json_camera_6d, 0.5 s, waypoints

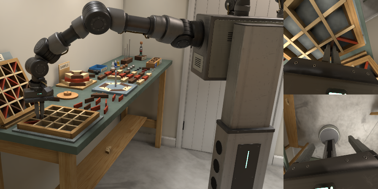R 489 -289 1644, -5 95 30, 98 -1 18, 110. L -420 91 1206, -5 95 31, -88 11 -47, 6. Base. Camera 505, 5 -95 -30
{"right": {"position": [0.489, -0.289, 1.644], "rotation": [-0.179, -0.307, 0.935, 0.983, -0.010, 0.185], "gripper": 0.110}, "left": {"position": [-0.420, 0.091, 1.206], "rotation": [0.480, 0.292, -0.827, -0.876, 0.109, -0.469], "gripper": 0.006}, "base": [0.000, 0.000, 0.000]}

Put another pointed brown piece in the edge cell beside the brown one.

{"right": {"position": [0.488, -0.289, 1.644], "rotation": [-0.179, -0.307, 0.935, 0.983, -0.010, 0.185], "gripper": 0.110}, "left": {"position": [-0.417, 0.078, 1.204], "rotation": [0.479, 0.292, -0.827, -0.876, 0.108, -0.469], "gripper": 0.021}, "base": [0.000, 0.000, 0.000]}
